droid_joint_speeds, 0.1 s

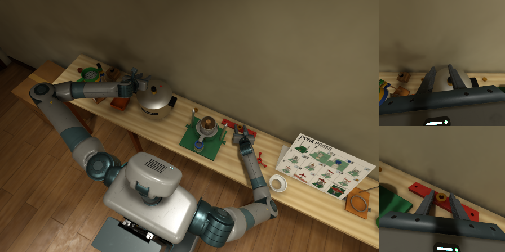R joints 33 35 -52 85 19 -27 -148, 778 -193 34, 80 34 -50, 39 -92 0, 49. L joints 103 74 -109 130 34 -65 -98, 644 425 347, 81 14 -58, 17 -99 1, 42. Torso joints 784. Base. Camera -35 -141 1411, 43 16 -89, 44 -90 5

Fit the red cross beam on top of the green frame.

[0.03, 0.01, -0.02, -0.01, 0.04, 0.00, -0.01, 0.84, 0.00, 0.00, 0.00, 0.00, 0.00, 0.00, 0.00, 0.67, 0.000, 0.000, 0.000, 0.00]
